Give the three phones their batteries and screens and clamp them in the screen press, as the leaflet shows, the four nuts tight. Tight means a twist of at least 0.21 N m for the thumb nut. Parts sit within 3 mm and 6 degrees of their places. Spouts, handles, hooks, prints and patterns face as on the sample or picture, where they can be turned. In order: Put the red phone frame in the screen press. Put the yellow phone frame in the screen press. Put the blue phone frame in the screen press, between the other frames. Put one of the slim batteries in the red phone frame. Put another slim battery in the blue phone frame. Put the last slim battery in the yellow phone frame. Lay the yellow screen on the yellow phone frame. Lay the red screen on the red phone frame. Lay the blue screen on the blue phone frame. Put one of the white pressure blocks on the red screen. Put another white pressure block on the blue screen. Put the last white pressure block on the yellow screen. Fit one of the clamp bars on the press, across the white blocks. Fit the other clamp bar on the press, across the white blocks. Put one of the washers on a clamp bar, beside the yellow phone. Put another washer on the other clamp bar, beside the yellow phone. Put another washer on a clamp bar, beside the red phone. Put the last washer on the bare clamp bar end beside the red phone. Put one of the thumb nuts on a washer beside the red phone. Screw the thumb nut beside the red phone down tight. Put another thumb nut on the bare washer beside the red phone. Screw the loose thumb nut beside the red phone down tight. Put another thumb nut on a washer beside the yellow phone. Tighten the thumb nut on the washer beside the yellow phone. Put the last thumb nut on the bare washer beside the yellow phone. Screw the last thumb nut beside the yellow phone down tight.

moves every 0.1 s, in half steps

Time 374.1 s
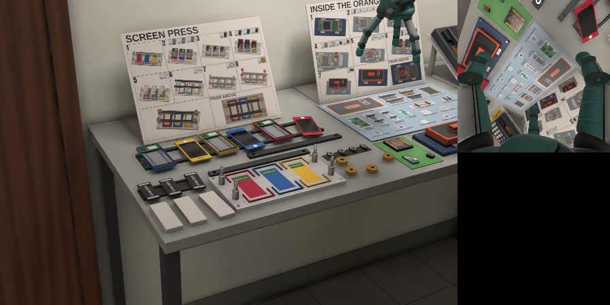C527 R609626641500600500441500581148t500416653i573542653m427542653e606548593

hold
B500500503
B498500510
B496500521
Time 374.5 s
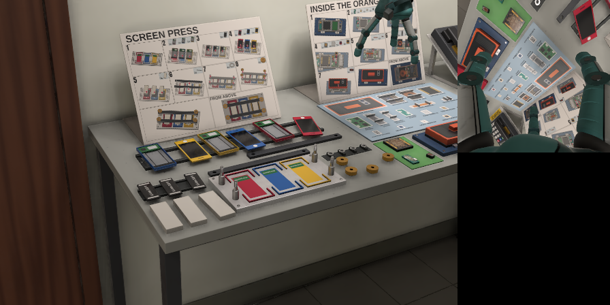C527 R607626641500600500440500580148t500416653i573542653m427542653e605548593

B495500532
R497498497 B493500543
B491500551
R496500498 B490499559
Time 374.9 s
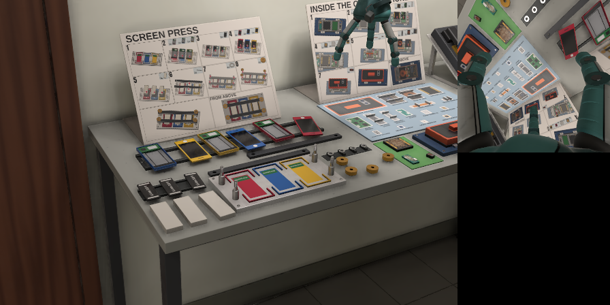C527 R589626634500600500430500571148t500416653i573542653m427542653e596548587

B489499566
B488499572
B487499577
B487499580
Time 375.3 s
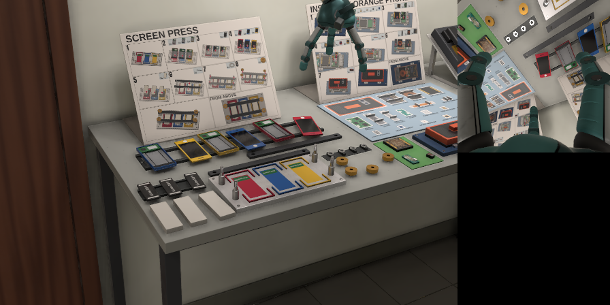C527 R563626619500600500416500555148t500416653i573542653m427542653e580548575

R499500498 B486499582
B486499582
B486499582
B487499580
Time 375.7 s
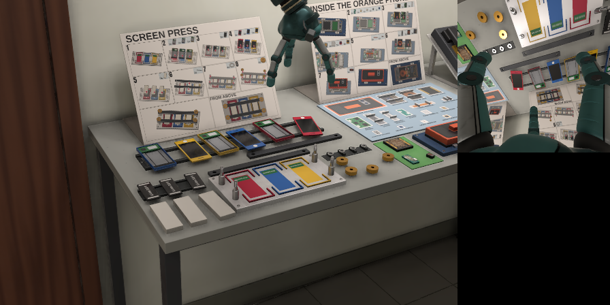C527 R542626598500600500407500536148t500416653i573542653m427542653e566548556

B488499576
B488499570
R500500502 B489499564
B490499556
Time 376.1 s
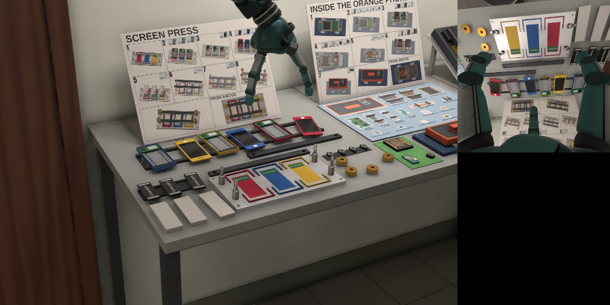C527 R525626573500600500401500515148t500416653i573542653m427542653e557548538

B492499548
R502500502 B494499538
B496499529
B497499519
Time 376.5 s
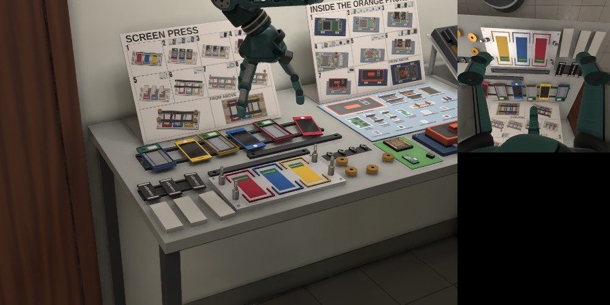C527 R518625557500600500400500503148t500416653i573542653m427542653e554548527

hold
R502500502 B506500495
B518499481
B532499467
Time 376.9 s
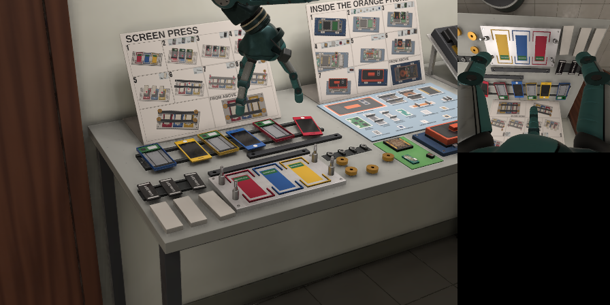C527 R517625562500600500400500506148t500416653i573542653m427542653e552547528

R491506505 B544498457
B553497448
B560497440
B563496437
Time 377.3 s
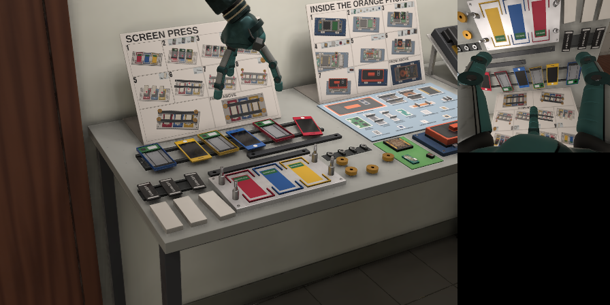C527 R507626585500600500402500522148t500416653i573542653m427542653e539548544

B564496436
R504498504 B561496437
B554497445
B545498454
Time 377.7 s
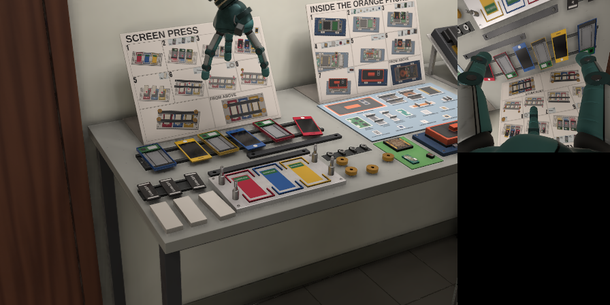C527 R503626611500600500408501539148t500416653i573542653m427542653e527548566

R503498497 B534499466
R505496495 B520499479
hold
R504494493
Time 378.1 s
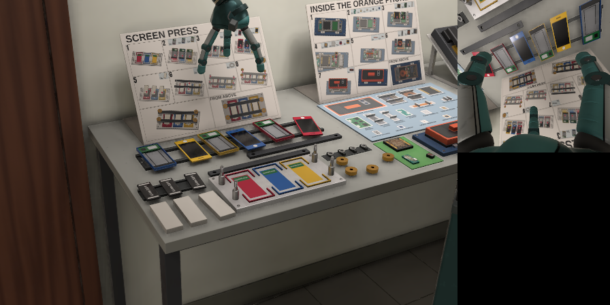C527 R502626618500600499410501543148t500416653i573542653m427542653e523548575

hold
hold
hold
hold
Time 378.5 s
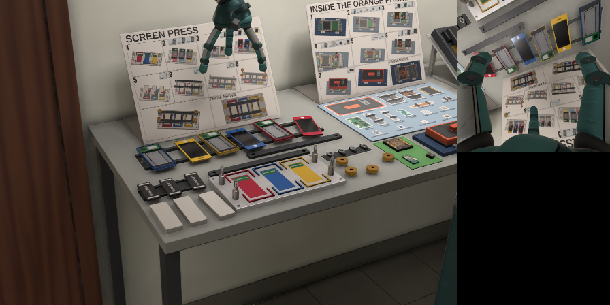C527 R503625618500600500410500543148t500416653i573542653m427542653e523548574

hold
hold
R503498497
hold
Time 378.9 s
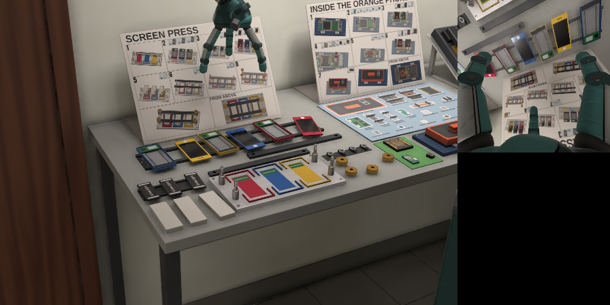C527 R503625618500600500410500544148t500416653i573542653m427542653e523548574

Rt500501500i499500500m501500500
Rt500507500i494497500m506497500
Rt500512500i490494500m510494500
Rt500511500i490494500m510494500
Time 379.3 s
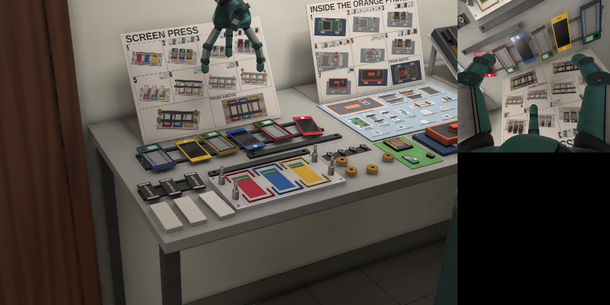C527 R503626618500600500410500544134t500425653i565538653m435538653e523548574

Rt500509500i491495500m509495500
Rt500506500i491495500m509495500
Rt500505500i491495500m509495500
Rt500505500i491495500m509495500
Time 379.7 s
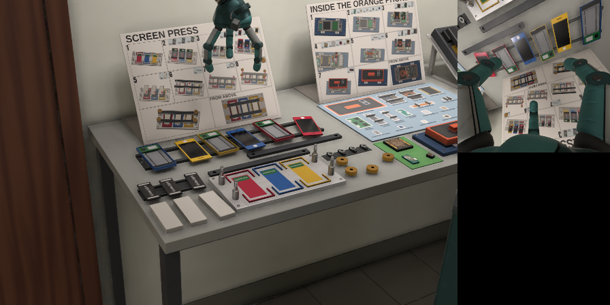C527 R503625618500600500410500544112t500433653i555532653m445532653e523548574

Rt500506500i491495500m509495500
Rt500508500i490495500m510495500
Rt500508500i491495500m509495500
Rt500508500i496498500m504498500
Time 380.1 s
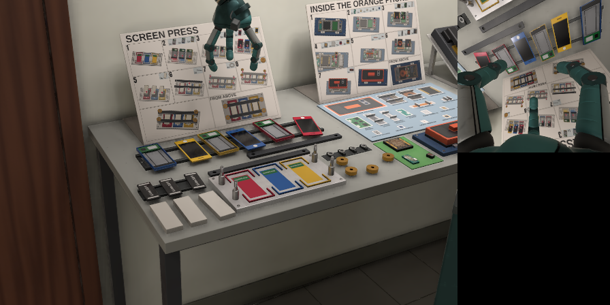C527 R503625618500600500410500543090t500442653i544526653m456526653e523548574

Rt500508500i496498500m504498500
Rt500508500
Rt500502500i492495499m508495499
Ri499500500m501500500
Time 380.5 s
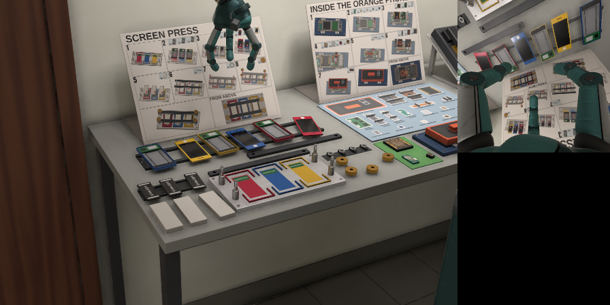C527 R503626618500600500410500543078t500449653i540523652m460523652e523548574

Rt500502500
hold
hold
hold
R499504503501498502500
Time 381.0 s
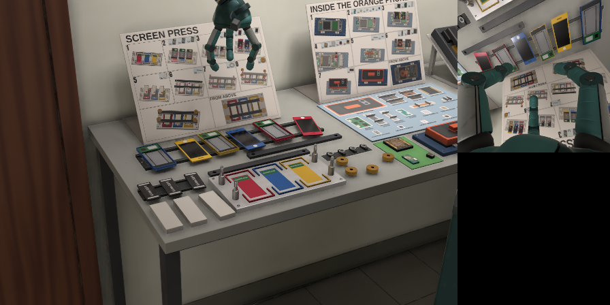C527 R503625618500600500410500543080t500451653i542524653m458524653e523548574

R498514507499492504500
R497528511499484509500
R497540518500476513500
R499548523501470516500e518548497
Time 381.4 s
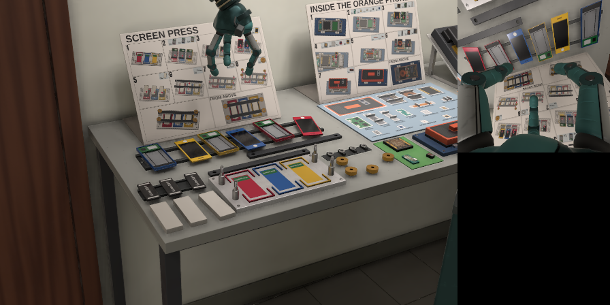C527 R502631620494600499406495533080t500451653i542524653m458524653e525555574

R503558524502462518500e524564497
R509564522502454518500e529576491
R516566518503448516500
R526568515504444513500
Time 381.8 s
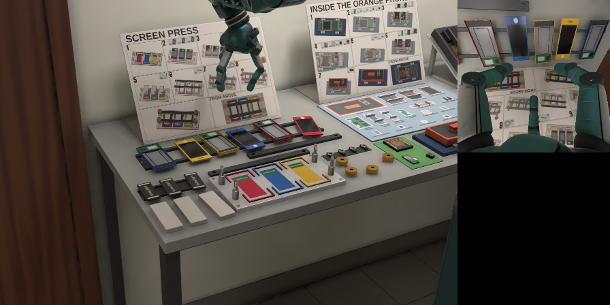C527 R504644625482598496402482502080t500451653i542524653m458524653e530570573

R536566510505442511500
R547564504508440506500
R556558499511438501500
R563552495511438495500
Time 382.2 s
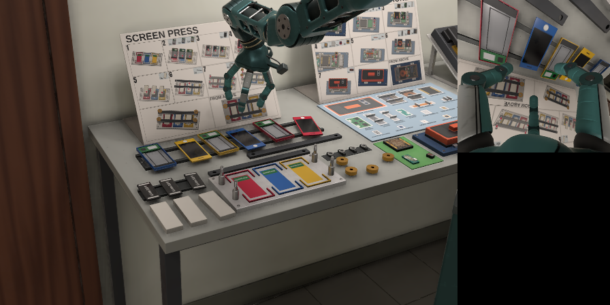C527 R511656626480598492409478465080t500451653i542524653m458524653e540589566

R568544489510442491500
R567534487511448488500
R565526488510454486500
R557520489510460484500
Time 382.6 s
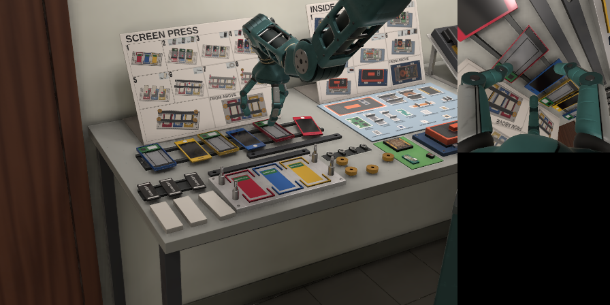C527 R527665624491599493432489427080t500451653i542524653m458524653e549603555

R550514491508468485500
R539508492505478488500
R525504494504486492500
R511502496503492497500
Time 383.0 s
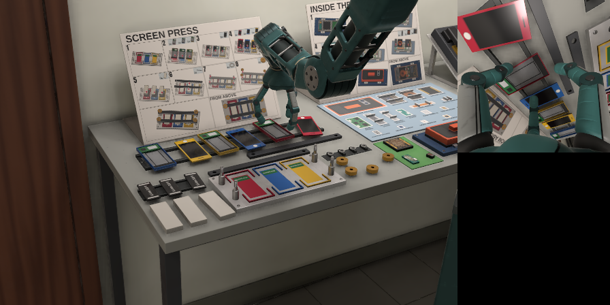C527 R536667622501600497446498416080t500451653i542524653m458524653e553609549

R504500499
hold
hold
hold
R497502499499500498500
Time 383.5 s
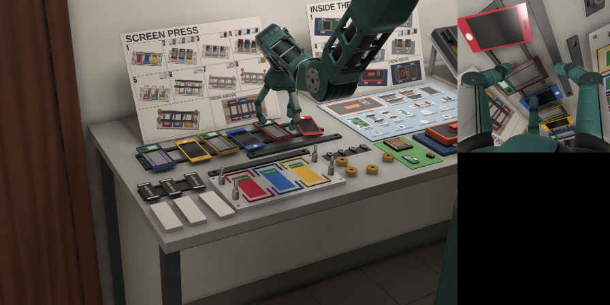C527 R537667622501600498447499415080t500451653i542524653m458524653e553610548

hold
hold
hold
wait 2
R497504503
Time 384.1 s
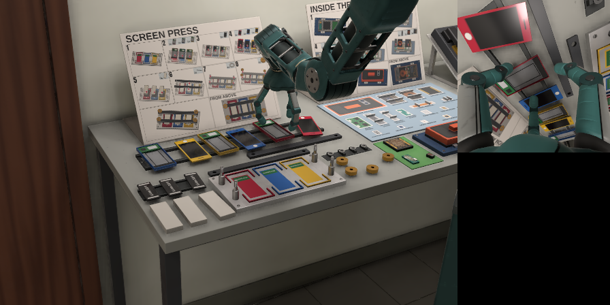C527 R536667622502600497447499415080t500451653i542524653m458524653e553610548

R494512506
R492528507498502501500
R494542506
R497542503
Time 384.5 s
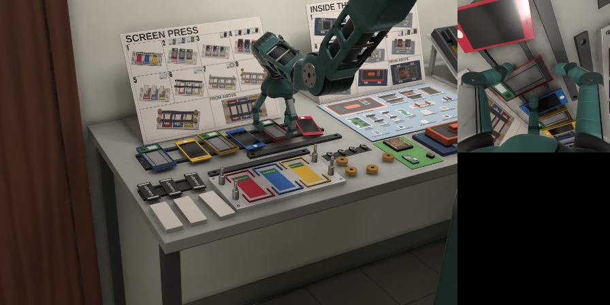C527 R535673623502600496447498415080t500451653i542524653m458524653e552608550

R498530501
R500514500
hold
hold
hold
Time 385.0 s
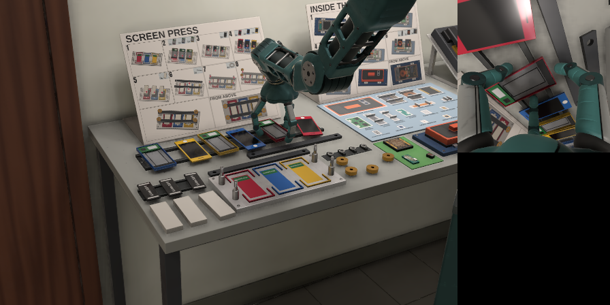C527 R535677623502600497447498415080t500451653i542524653m458524653e551607551

Rt500503500i497498500m503498500
Rt500509500i493496500m507496500
Rt500502499i498499499m502499499
Rt500506498i492495498m508495498
Rt500504500i497498500m504498500
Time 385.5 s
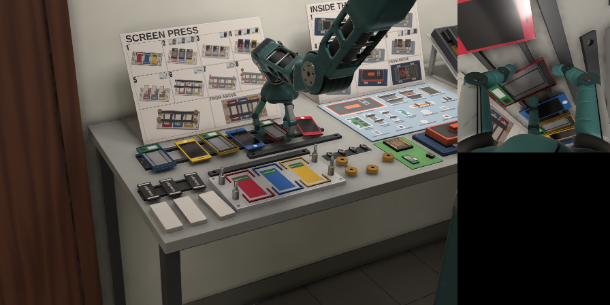C527 R535677623502600497447498415070t500456652i537521652m463521652e551607551

Ri496498500
Rt500502500i497498500m504498500
Rt500507498i490494497m511494497
Rt500512496i484491495m517490494
Rt500513497i484491495m517490495
R499498498
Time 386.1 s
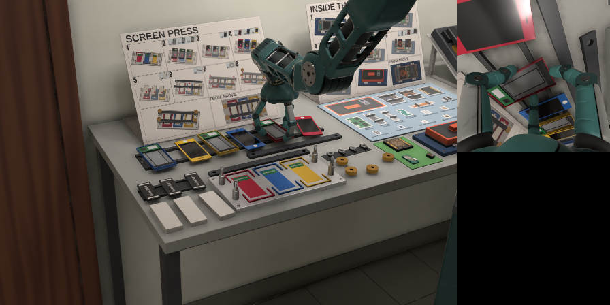C527 R535677623502600496447498415063t500459652i533519652m465520652e551607551

R497486490i486492496
R493474479502502499500
R488472454502506499500
R481478426500508500500
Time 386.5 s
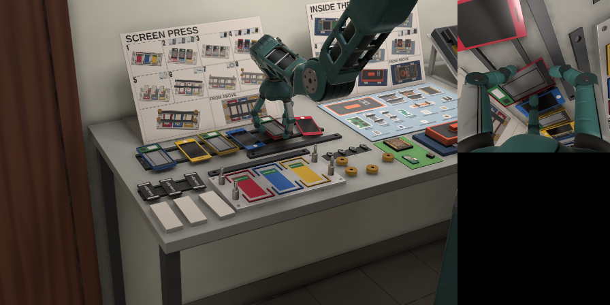C527 R534672619502600497445499416063t500459652i533519652m465520652e552610546

R475486407500510500500
R473490399500510500500
R472494396498508501500
R472496398498506501500
